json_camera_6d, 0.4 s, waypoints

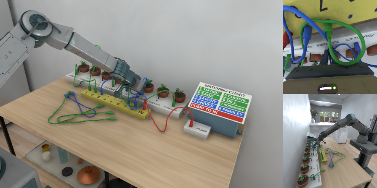R -3 -10 1134, 39 39 83, -77 -36 53, 12. Base. Camera 625, 4 -86 -51
{"arm": {"position": [-0.003, -0.010, 1.134], "rotation": [-0.509, 0.845, -0.162, -0.768, -0.361, 0.529], "gripper": 0.012}, "base": [0.000, 0.000, 0.000]}

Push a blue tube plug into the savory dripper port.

{"arm": {"position": [-0.004, -0.003, 1.137], "rotation": [-0.515, 0.839, -0.178, -0.769, -0.359, 0.529], "gripper": 0.000}, "base": [0.000, 0.000, 0.000]}
